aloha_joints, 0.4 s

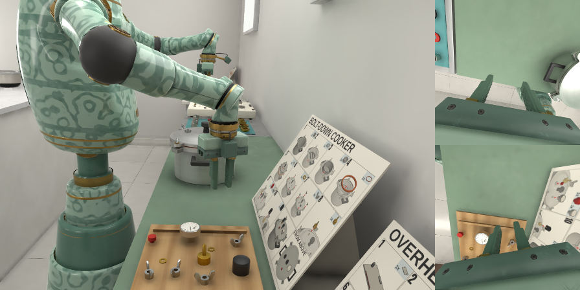R joints 50 69 -71 111 94 -89 -38, 373 -357 114, 0 1 -100, 96 27 1, 27. L joints 63 64 -58 113 121 -122 -100, 411 329 254, 0 0 -100, -13 -99 0, 60. Torso joints 415. Base. Camera 242 -1114 422, 15 95 -27, 99 -14 4
[1.102, 1.115, -1.019, 1.978, 2.119, -2.127, -1.751, 0.55, 0.873, 1.210, -1.231, 1.938, 1.647, -1.545, -0.655, 0.24, 0.415, 0.000, 0.000, 0.000]

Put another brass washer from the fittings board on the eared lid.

[1.102, 1.115, -1.020, 1.978, 2.119, -2.128, -1.750, 0.55, 0.733, 1.370, -1.218, 1.795, 1.629, -1.272, -1.022, 0.20, 0.414, 0.000, 0.000, 0.000]
